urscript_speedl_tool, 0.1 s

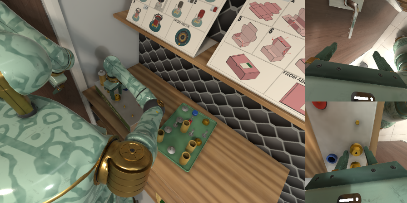R -151 665 596, 0 100 -1, -57 -1 -82, 47. L -421 489 502, -63 74 24, 60 65 -47, 110. Base. Camera 772, 6 76 64, 100 -8 0

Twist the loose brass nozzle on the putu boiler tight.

speedl(in_tool([0.000, 0.000, 0.000, 0.03, -0.03, -2.07]), a=5) # right
rq_move(146) # right
speedl(in_tool([0.000, 0.000, 0.000, 0.00, 0.00, 0.00]), a=5) # left
rq_move(0) # left
set_base([0.000, 0.000, 0.00])
